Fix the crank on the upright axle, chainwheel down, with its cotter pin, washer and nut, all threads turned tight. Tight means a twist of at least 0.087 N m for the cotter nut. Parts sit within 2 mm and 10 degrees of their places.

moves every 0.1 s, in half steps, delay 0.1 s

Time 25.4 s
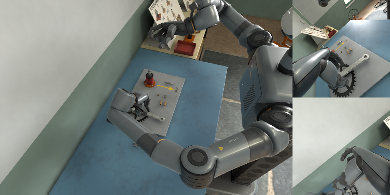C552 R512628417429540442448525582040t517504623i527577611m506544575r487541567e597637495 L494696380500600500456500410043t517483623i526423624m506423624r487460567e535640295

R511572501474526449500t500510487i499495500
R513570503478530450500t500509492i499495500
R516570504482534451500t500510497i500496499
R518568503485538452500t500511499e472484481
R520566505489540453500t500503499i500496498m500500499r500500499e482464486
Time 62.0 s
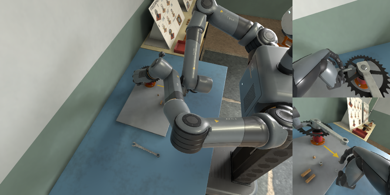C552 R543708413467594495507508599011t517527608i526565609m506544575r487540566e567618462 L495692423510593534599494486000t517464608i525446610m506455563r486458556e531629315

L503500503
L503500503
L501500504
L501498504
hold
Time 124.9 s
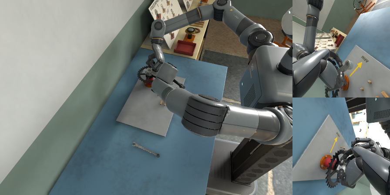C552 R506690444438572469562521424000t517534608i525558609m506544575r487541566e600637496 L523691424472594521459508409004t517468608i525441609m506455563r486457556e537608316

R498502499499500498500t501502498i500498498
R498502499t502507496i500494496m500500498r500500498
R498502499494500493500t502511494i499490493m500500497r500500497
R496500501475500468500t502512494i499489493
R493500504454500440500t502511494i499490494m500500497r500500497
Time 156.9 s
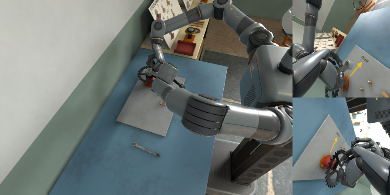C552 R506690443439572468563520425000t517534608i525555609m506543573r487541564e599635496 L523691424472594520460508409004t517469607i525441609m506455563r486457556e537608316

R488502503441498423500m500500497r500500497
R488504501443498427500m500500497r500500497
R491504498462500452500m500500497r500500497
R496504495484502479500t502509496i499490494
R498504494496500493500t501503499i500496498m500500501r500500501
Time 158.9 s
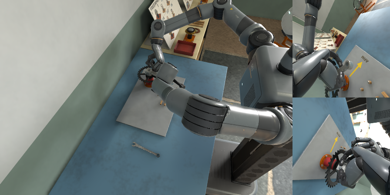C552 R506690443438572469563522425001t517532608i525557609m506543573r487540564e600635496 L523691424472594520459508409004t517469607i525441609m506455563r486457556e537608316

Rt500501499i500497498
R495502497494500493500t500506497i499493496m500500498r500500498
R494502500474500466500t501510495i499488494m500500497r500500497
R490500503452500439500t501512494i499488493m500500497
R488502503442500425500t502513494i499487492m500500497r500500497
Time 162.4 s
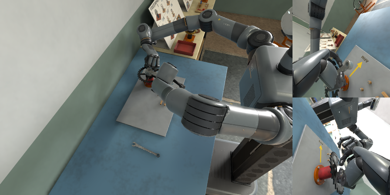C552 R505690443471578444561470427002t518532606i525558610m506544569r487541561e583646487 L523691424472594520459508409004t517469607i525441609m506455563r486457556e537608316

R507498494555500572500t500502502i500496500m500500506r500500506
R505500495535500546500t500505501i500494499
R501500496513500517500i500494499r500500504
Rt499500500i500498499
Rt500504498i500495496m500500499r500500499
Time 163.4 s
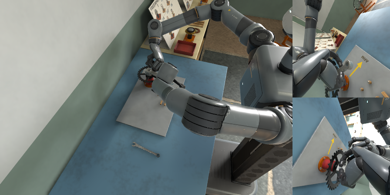C552 R506690443450577460565502424000t517534607i525554610m506544571r487541563e596636495 L523691424472594520460508409004t517469607i525441609m506455563r486457556e537608316

R488502501443498427500t501508497i499491494m500500497
R491504498462498452500i499490494r500501498
R495504497484500479500t501507497i500492495
R496502495496502493500t500502499i500497498m500500501r500500501
Rt500499500i500501500
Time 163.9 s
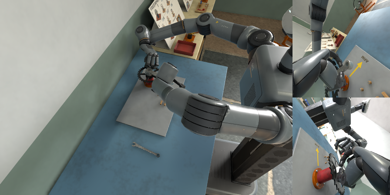C552 R506690444484573434555451432000t517534607i525555610m506544568r487542560e580649484 L523691424472594520459508409004t517469607i525441609m506455563r486457556e537608316

R498502494500500500500i500502500
R499502496506500507500t500498500i500503500
R501502496525500532500t499497500
R504502493547500560500t499497501
R508498492557500573500
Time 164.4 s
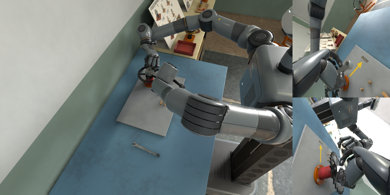C552 R505691443471577444561470427002t518532606i525557609m506544569r487541561e583646487 L523691424472594520459508409004t517469607i525441609m506455563r486457556e537608316

R507498494555500572500t499502502i500497500m500500506r500499505
R503498495535500546500t499505501i499494500e554462523
R501498496514498519500t499506500
Rt499505500i500500499
R495502497499500498500t500502499i500496497
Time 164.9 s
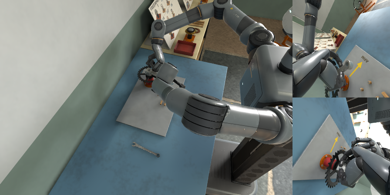C552 R506690443437571469563522425000t518534608i525555611m506544574r487540566e600634496 L523691424472594520459508409004t517469607i525441609m506455563r486457556e537608316

R495502497497500497500t500506497i499491495m500500498r500501498
R497500497493500491500t501510495i499486492m500500497r500500497
R494500500474500466500t502512494i499485491m500500497
R490500501451500437500m500500497r500500497
R488502501441500423500m500500497r500500497
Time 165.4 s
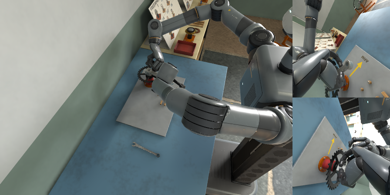C552 R506690443450576460565502424000t517534608i525555611m506544572r487540563e597636495 L523691424472594520460508409004t517469607i525441609m506455563r486457556e537608316

R488502501443500427500m500500497
R491502498462500452500m500500497r500500497
R495502495484500479500t501510495i499489493
R496502495494500493500t501503499i500496498m500500501r500500501
Rt500499500i500501500
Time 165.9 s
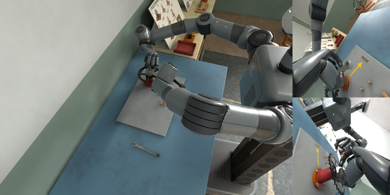C552 R506690444483573434555451432000t517534608i525555611m506544567r487540559e580649484 L523691424472594520459508409004t517469607i525441609m506455563r486457556e537608316

R496502495500500500500i500502500
R498502494506500507500t500498500i500503500
R502502493525500532500t499497500i500503500
R504502493547500560500t499496501e570430549
R506498492557500573500t499496501i500502500
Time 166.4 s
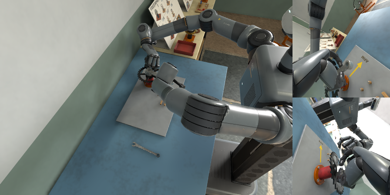C552 R505690443476576440559463429002t518533607i525557610m506544569r487540561e584646487 L523691424472594520459508409004t517469607i525441609m506455563r486457556e537608316

R506498492554500570500
R505498495533500545500t500500501
Rt500503500i500501501
R498502499502500501500t500504500
Rt500504499
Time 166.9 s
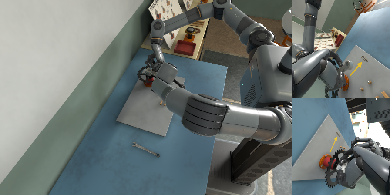C552 R506690443438572468563521425006t517529609i525559610m506544569r487540561e599634496 L523691424472594520460508409004t517469607i525441609m506455563r486457556e537608316

Rt500504499
Rt500502499i500495499m500500506r500500505
R499502496500500500500i499493499
R501502496501500502500t500501499i499493499
Rt501505498i500497498m500500501
R498500499499500498500t502511495i500494495m500500498r500500498
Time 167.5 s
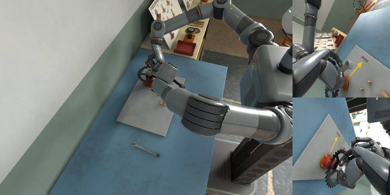C552 R506690443438572469563521425004t517529609i525555610m506544575r487540566e600634496 L523691424472594520459508409004t517469607i525441609m506455563r486457556e537608316

Rt502516492i499491492m500500497r500500497
R498500499494500493500t502514493i499491493m500500497
R496498501475500468500t502515493i499489493m500500497r500500497
R494498502454500440500m500500497r500500497
R492500502443498427500i499488492m500500497
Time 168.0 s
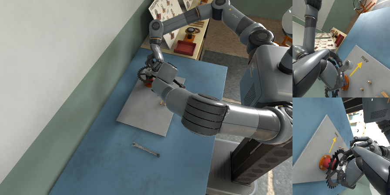C552 R505690443445575463564509424003t516531608i525556610m506544571r487540563e596636494 L523691424472594520460508409004t517469607i525441609m506455563r486457556e537608316

R492502502443498429500m500500497r500500497
R496502499465500454500
R499504496486500481500t503509497i499491494m500500498
R501504496496500495500t502503499i500497498m500500501r500500501
R501504496499500496500t500499500i500501500r500500502
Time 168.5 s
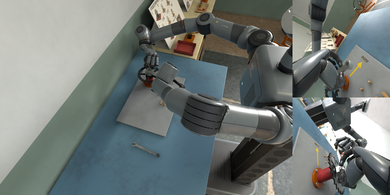C552 R505690444483573434555451432000t515533607i525556610m506544567r487540559e580649484 L523691424472594520459508409004t517469607i525441609m506455563r486457556e537608316

R501504496502500499500t500498500i500502500
R501504496508500508500
R503502495528500534500
R507500494548500561500
R507498494558500575500i500502501e587424553
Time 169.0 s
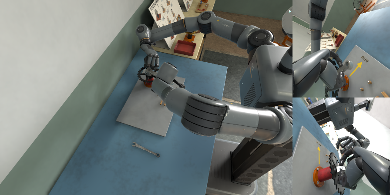C552 R505690443476576440559462428003t515531607i525557609m506544569r487540561e583646487 L523691424472594520459508409004t517469607i525441609m506455563r486457556e537608316

R507498494555500572500t503500501i500497500m500500506r500500506
R505500495535500546500i500494500
R501500498513500517500t502501500m500500505
Rt501505498i500498498
Rt501511495i499494495m500500498r500500498
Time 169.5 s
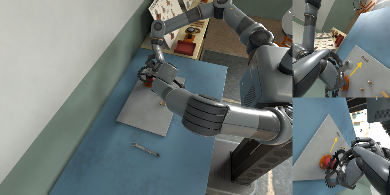C552 R506690443438572469562522425004t517528609i525554610m506544574r487540566e600634496 L523691424472594520459508409004t517469607i525441609m506455563r486457556e537608316

Rt502515493i499490492m500500497r500500497
R498500499494500491500t502516493i499488492m500500497
R496498501474500466500i499487492m500500497r500500497
R494498502454498440500m500500497r500500497
R492500502443498427500m500500497
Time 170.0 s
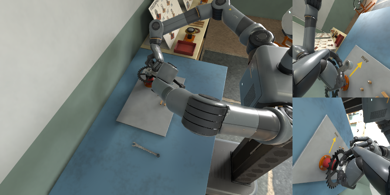C552 R505690443442574466563515424003t516530608i525555610m506544572r487540564e596636494 L523691424472594520459508409004t517469607i525441609m506455563r486457556e537608316

R492500502445500428500m500500497r500500497
R494502500465500454500
R497502497485500481500t504509497i499490493m500500498
R498502494496500495500t502503500i500496498m500500501r500500501
Rt500499501i500501500r500500502
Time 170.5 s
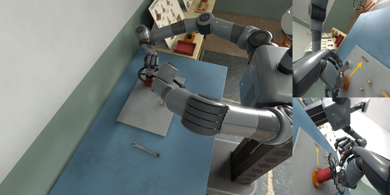C552 R505690444483573434554451432000t514533607i525555611m506544567r487540559e580649484 L523691424472594520459508409004t517469607i525441609m506455563r486457556e537608316

Rt500498501i500502500
R500504494507500509500t500497500i500503500
R503502495528500536500
R507500494550500561500
R509498493559500573500t500501500
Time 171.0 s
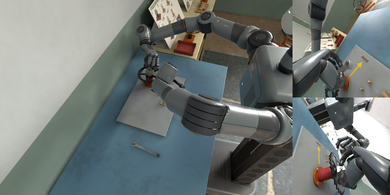C552 R505690443476576440559462429004t514530607i525557609m506544568r487540561e583646487 L523691424472594520459508409004t517469607i525441609m506455563r486457556e537608316

R507502494555500572500t503502501i499497500m500500507r500500505e581438540
R503500495535500546500t503500501i499494499
R501498498514500519500
Rt502506498i500497498m500500501
R498500499499500498500t502511495i500494495m500500497r500500498
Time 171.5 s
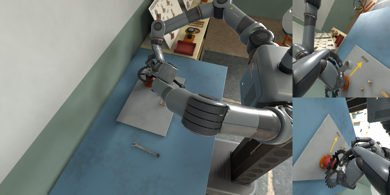C552 R506690443438572469562522425004t516528609i525554610m506544575r487540566e600633496 L523691424472594520460508409004t517469607i525441609m506455563r486457556e537608316

R498500499499500496500t502516493i499490492r500500497
R498500499494500491500i499489492m500500497
R496500501475500468500t502516493i499488492m500500497r500500497
R492500502454498440500m500500497r500500497
R490500503443498427500m500500497
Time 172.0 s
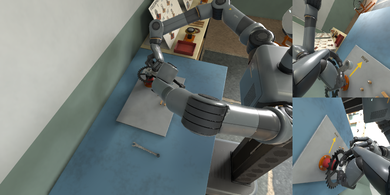C552 R506690443445575463564509424003t516530608i525555609m506544571r487540563e596635494 L523691424472594520460508409004t517469607i525441609m506455563r486457556e537608316

R490502503443500429500m500500497r500500497
R494504500465500454500m500500497
R499506496486500481500t503510496i499491495
R501506496496500493500t501503499i500497498m500500501r500500501
Rt500499500i500501500m500500502r500500502
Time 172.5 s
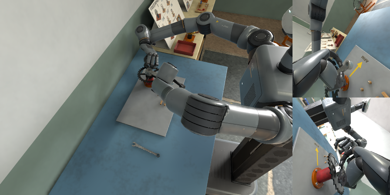C552 R505689444483573434555452432000t514533607i525555609m506544567r487540559e580649484 L523691424472594520459508409004t517469607i525441609m506455563r486457556e537608316

R500506494502498501500t500498500i500502500
R501506496508498508500t500497501i500503500
R503502495528500534500
R507500494548502561500
R509498493558500575500t501501500i500501501
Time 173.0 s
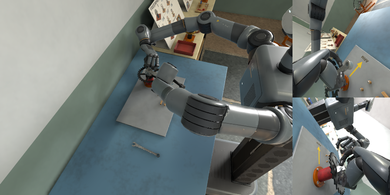C552 R505690443476576440559462429004t514530608i525556608m506544568r487540561e583646486 L523691424472594520459508409004t517469607i525441609m506455563r486457556e537608316

R507500496557500571500t503504500i500498501m500500507r500500506
R503498497535500546500t503502500i500495500e551462521
R501498498513500517500
Rt501506497i500498498m500500501r500500501
Rt501511495i499494495m500500497r500500498
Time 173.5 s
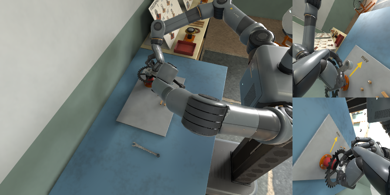C552 R506690443438572469562522425004t517529609i525555610m506544575r487540566e599634496 L523691424472594520459508409004t517469607i525441609m506455563r486457556e537608316

Rt502516493i499491493r500500497
R499500498494500493500t502516493i499489493m500500497r500500497
R496500501474500466500m500500497r500500497
R494500502454498438500i499488493m500500497r500500497
R492502502443498427500m500500497r500500497
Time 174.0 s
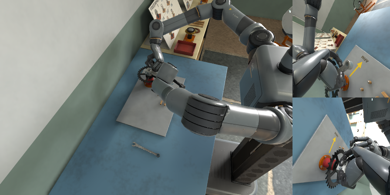C552 R505690443441573466563515424003t516530609i525556609m506544572r487540563e596636494 L523691424472594520459508409004t517469607i525441609m506455563r486457556e537608316

R492504502443498429500m500500497r500500497
R496506499465498454500m500500497r500500497
R499506496486500481500t503510496i499492495
R500506494496500493500t502503499i500497498m500500501r500500501
Rt500499500i500501500m500500502r500500502
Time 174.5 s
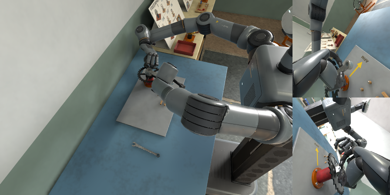C552 R505689444483573434555451432000t514533607i525554609m506544566r487540558e580649484 L523691424472594520459508409004t517469607i525441609m506455563r486457556e537608316

R500506494502500499500t500498500i500502500
R501506496508500508500t500497501i500503501
R503502495528500534500
R507500494548500561500e571430553 Le499500498
R509500493558500575500t501502500e587422553
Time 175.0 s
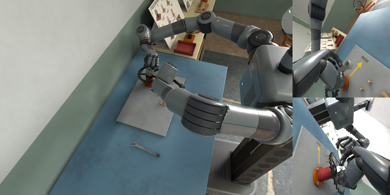C552 R505690443480575437557456430003t514530607i525556609m506544568r487540560e583646487 L523691424472594520459508409004t517469607i525441609m506455563r486457556e537608316

R507502494557500571500t501503500e581442540
R503498497535500544500e554470523
hold
R499500498501498502500t500504499
hold
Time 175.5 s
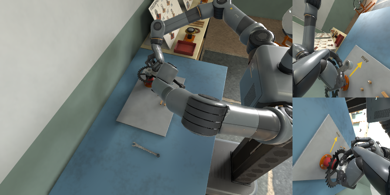C552 R505690443438572468562520425004t515530609i525557610m506544568r487540560e599634496 L523691424472594520459508409004t517469607i525441609m506455563r486457556e537608316

Rt499504498
Rt502505498i500497498m500500506r500500506
R499500496502500499500t503509496i500493496m500500505r500500505
R501500496t504515493i499488493m500500501r500501501
Rt504520490i499484490m500500497r500500497
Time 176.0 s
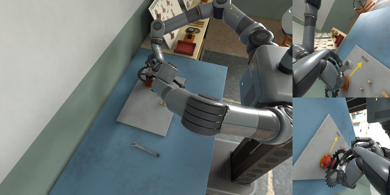C552 R505690443438572468563521425003t515531609i525557609m506544572r487540563e599634495 L523691424472594520459508409004t517469607i525441609m506455563r486457556e537608316

Rr500500497
R499502498499500498500m500500497r500500497
R499502498496500495500m500500497r500500497
R498502499487500483500m500500497
R498502499477500469500t504520489m500500497r500501497
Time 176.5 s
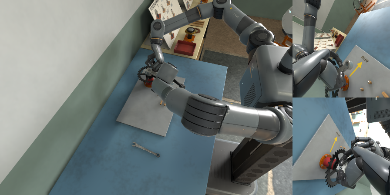C552 R505690443439572468563519425003t516531609i525556609m506544568r487541560e599634495 L523691424472594520459508409004t517469607i525441609m506455563r486457556e537608316

R496502501471500462500m500500497
R496502501471498462500
R496504499471498462500m500501498r500501499
R496504499470500460500r500501499
R496506499468500459500t505518491r500501499
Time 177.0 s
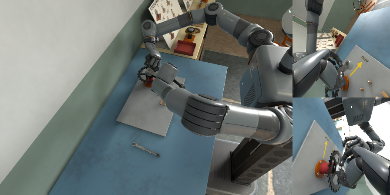C552 R505689443463578449563481425001t515532608i525555609m506544564r487542557e589641490 L523691424472594520459508409004t517469607i525441609m506455563r486457556e537608316

R497506497471498462500t504514494i499489493
R499508496480498474500t502504498i500497498
Rt500499500i500501500r500499501
Rt501497501i500502500
R500506494502500501500t501497501i501503501
